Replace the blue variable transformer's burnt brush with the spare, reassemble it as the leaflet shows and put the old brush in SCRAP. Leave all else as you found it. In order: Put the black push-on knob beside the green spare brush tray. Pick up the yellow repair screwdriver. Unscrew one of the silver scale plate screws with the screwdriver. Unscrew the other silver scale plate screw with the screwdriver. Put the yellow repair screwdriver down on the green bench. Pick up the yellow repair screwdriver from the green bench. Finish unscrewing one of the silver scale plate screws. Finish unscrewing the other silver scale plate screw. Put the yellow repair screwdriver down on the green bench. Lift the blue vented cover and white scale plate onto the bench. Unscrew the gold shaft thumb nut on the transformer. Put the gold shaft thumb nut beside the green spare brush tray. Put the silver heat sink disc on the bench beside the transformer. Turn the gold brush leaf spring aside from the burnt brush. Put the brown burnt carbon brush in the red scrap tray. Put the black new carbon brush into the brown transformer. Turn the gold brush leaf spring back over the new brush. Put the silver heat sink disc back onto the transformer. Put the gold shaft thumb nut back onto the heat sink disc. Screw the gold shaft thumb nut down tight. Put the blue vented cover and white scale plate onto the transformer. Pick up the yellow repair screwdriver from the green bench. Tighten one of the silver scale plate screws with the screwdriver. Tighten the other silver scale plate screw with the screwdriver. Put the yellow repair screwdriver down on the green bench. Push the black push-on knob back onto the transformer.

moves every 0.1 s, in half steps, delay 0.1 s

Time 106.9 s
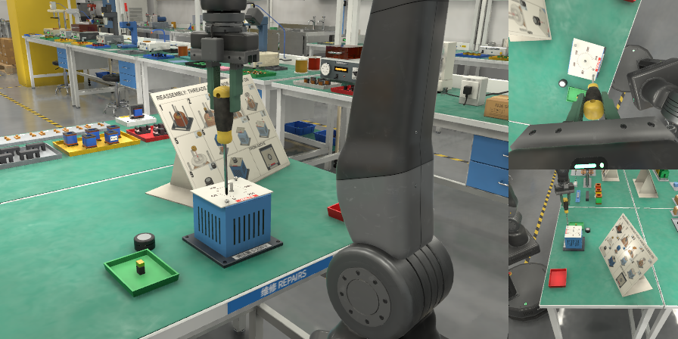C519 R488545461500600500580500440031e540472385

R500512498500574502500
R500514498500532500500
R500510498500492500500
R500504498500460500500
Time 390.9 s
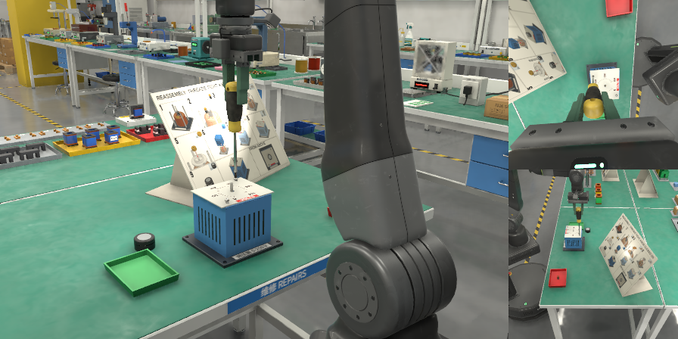C519 R491547491500600500554500416031e527476406

R500502500500622500500
R500502498502622500500
R500502498502616500500
R500502498502592500500
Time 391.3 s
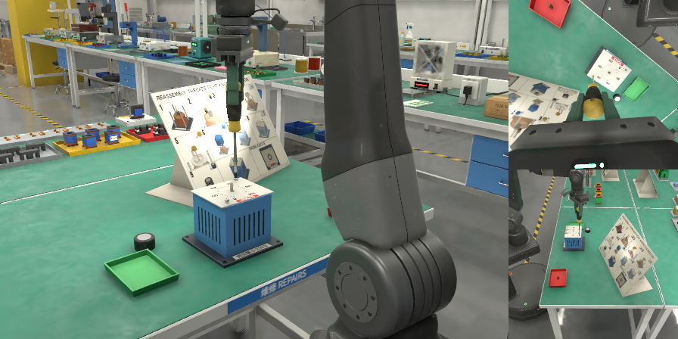C519 R491547491500600500469500405031e527476406

R500500500500560500500
R500494500
R500486498502494500500
R500484498502448500500
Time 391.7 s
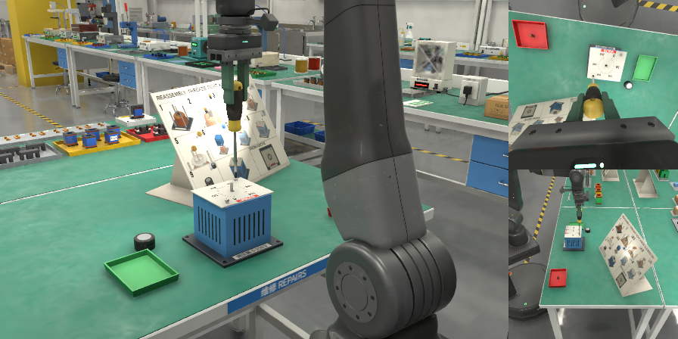C519 R491547491500600499438499421031e527476406

R500488498502408500500
R500494498500390500500
R500496498500386500500
R500498498500386500500
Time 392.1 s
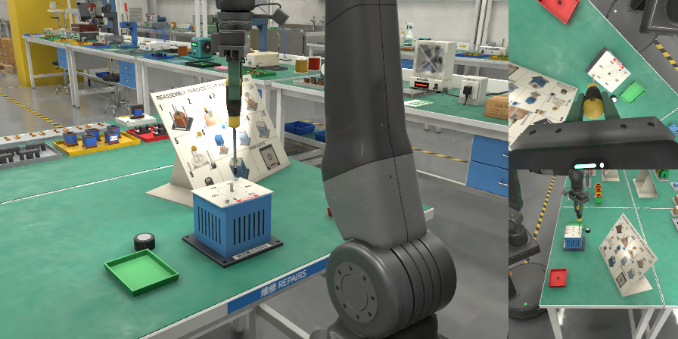C519 R491545491500600500501500400031e527476406

R500498498500386500500
R500498498500386500500
R500498498502384500500
R500498498502384500500
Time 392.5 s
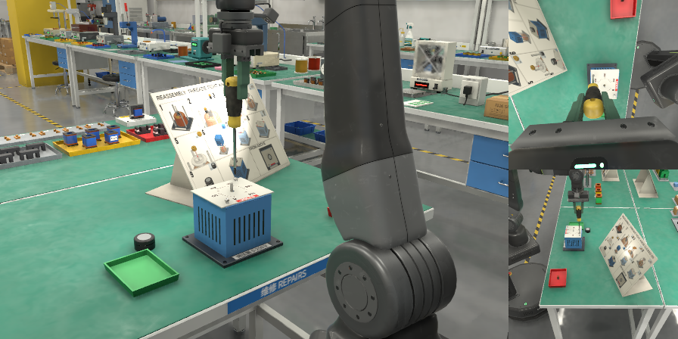C519 R491545491500600500576500435031e527476406

R500498498500386498500
R498498498500386498500
R498498498500386500500
R501498496500386500500
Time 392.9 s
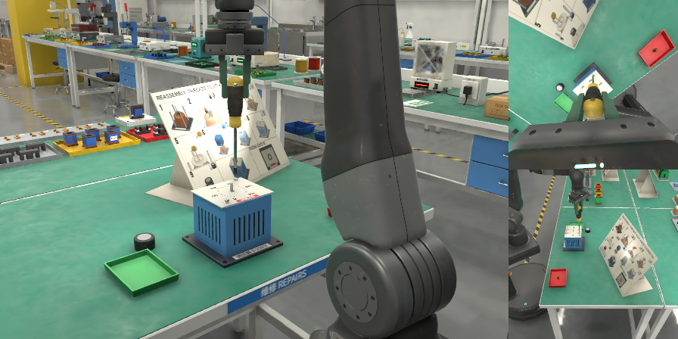C519 R491545491500600500599500515031e527476406

R501498496500386500500
R500498498500386500500
R500498498502384500500
R500498498502384500500
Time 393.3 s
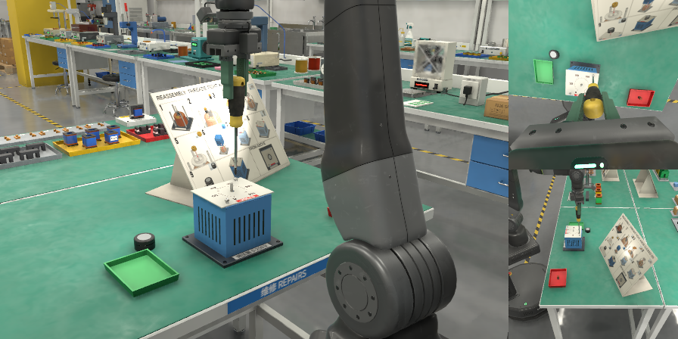C519 R491545491500600500553500585031e527476406

R501498496500386500500
R501498496500386498500
R501500496502386500500
R501502496502386500500
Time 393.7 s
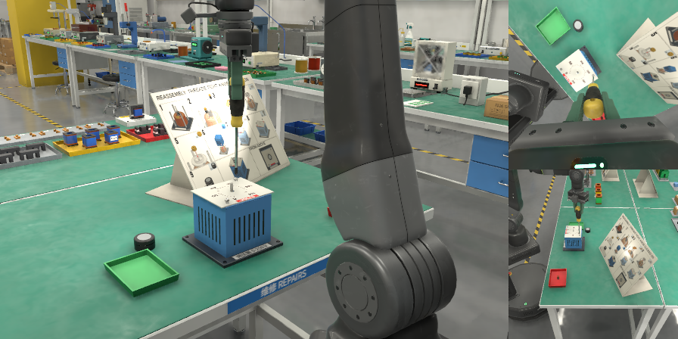C519 R491545491500600500471500596031e527476406

R500506498500392500500
R500512498500426500500
R500514498500468500500
R501508496500508500500
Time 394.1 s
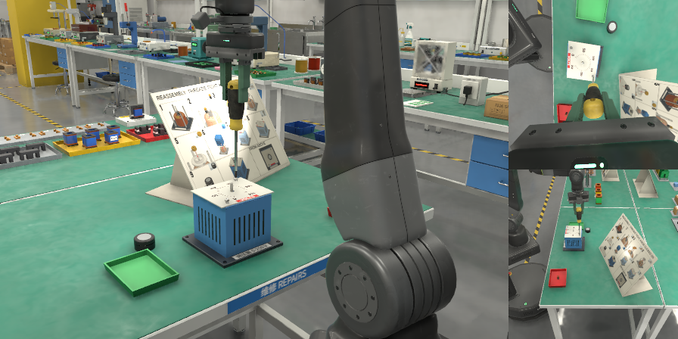C519 R491547491500600500419500559031e527476406

R500504498500540500500
R500504498500576500500
R500504498500604500500
R498504498500618500500
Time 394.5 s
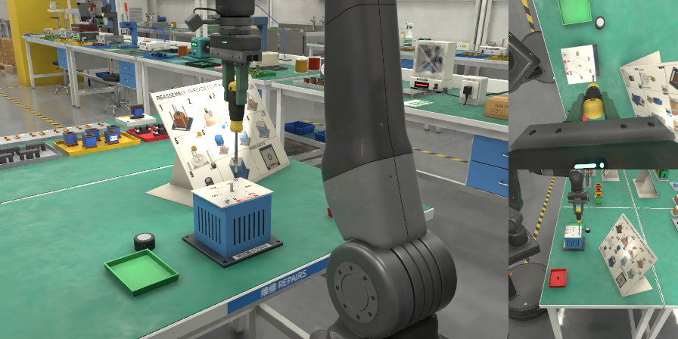C519 R491547491500600500447500585031e527476406

R498504500500622500500
R500504500500622500500
R500504500500622502500
R500504500500622502500
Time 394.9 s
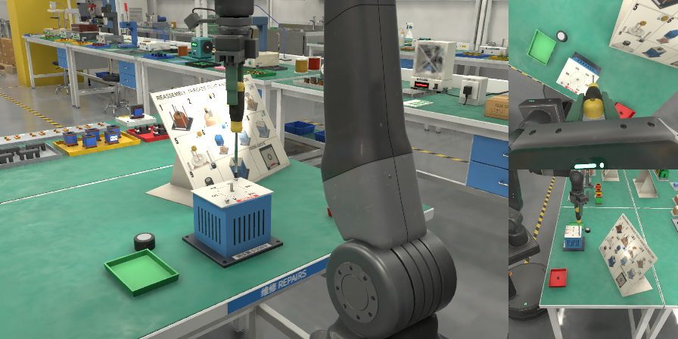C519 R491547491500600500533500595031e527476406

R500504500500622500500
R500502500500622500500
R500502498500622500500
R500502498502622500500
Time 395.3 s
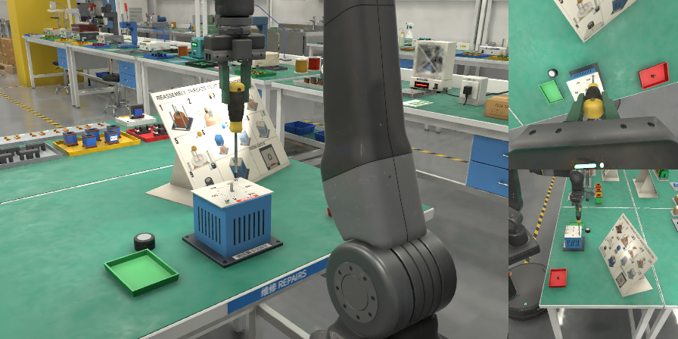C519 R491547491500600500594500534031e527477407

R500502498502622500500
R500502500500622502500
R500502500500622502500
R500502498502622500500
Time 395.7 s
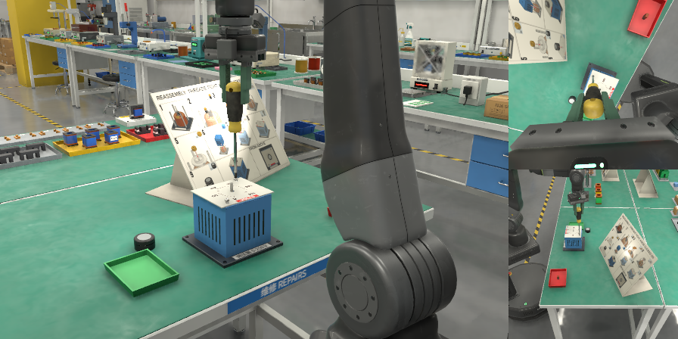C519 R491547491500600499585500448031e527477407

R500502498502622500500
R500502498502620500500
R500502498502620500500
R500502498502622500500
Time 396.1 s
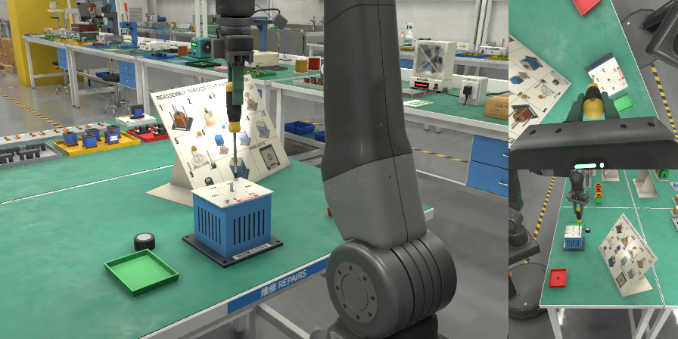C519 R491547491500600500513500401031e527476406

R500502498502618500500
R500502500502592500500
R500502500502562500500
R500502500500532500500
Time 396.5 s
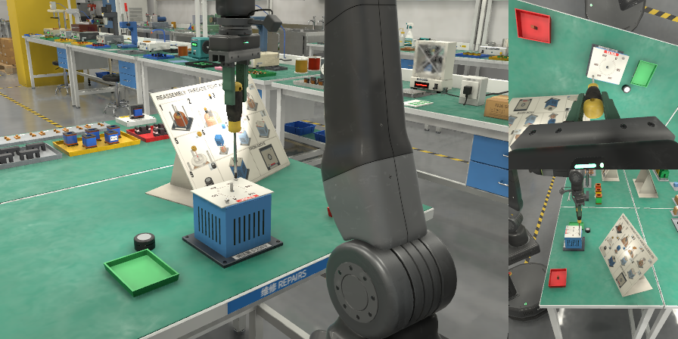C519 R491547491500600500443500418031e527476406

hold
hold
R500502498502502500500
hold
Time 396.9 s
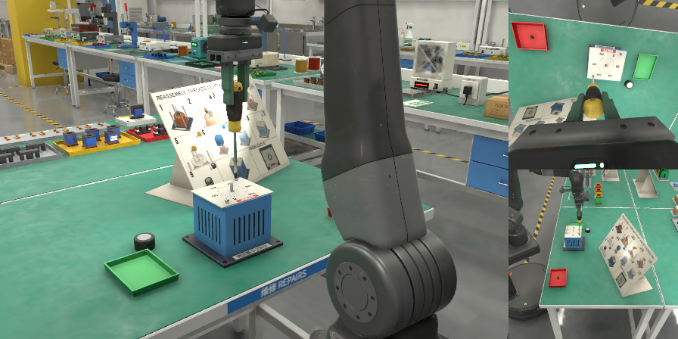C519 R491547491500600499436499423031e527476406

hold
R500494500502496500500
R500486498502482500500
R500484498502444500500
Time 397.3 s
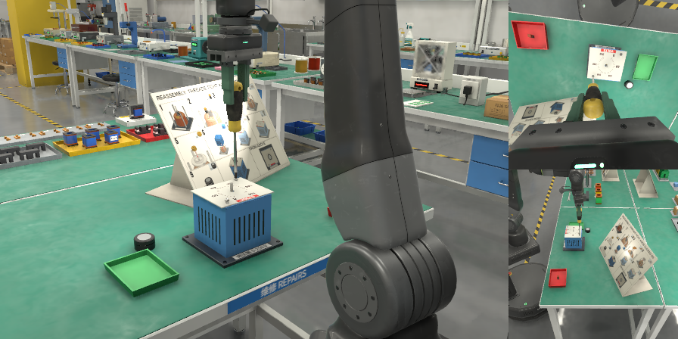C519 R491547491500600500438500421031e527476406

R500488498500408498500
R500492498500390498500
R500496498500386500500
R500498498500386500500
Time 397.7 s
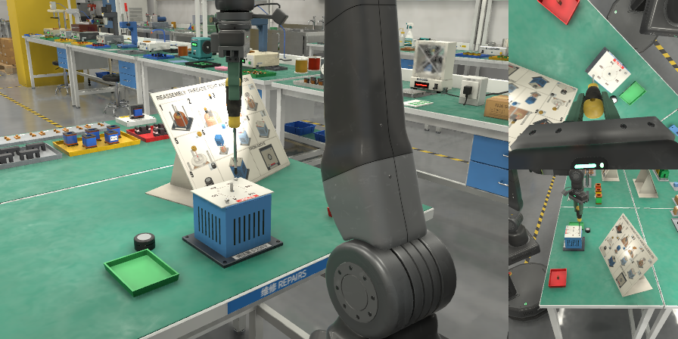C519 R491545491500600500501500400031e527476406

R500498498500386500500
R500498498500386500500
R500498498500386500500
R500498498500386500500
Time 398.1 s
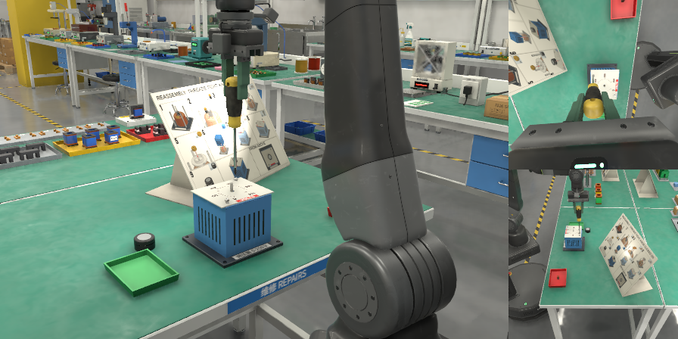C519 R491545491500600500576500435031e527476406

R500498498500386500500
R500498498500384500500
R498498498500384500500
R498498498500386500500
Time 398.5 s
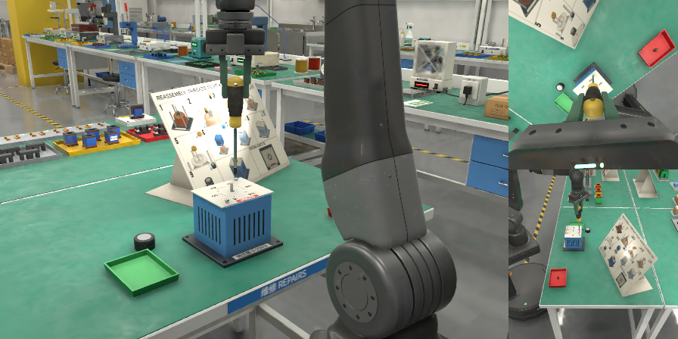C519 R491545491500600500599500516031e527476406

R500500498502386500500
R501500496502386500500
R501498496502386498500
R501498496500386498500
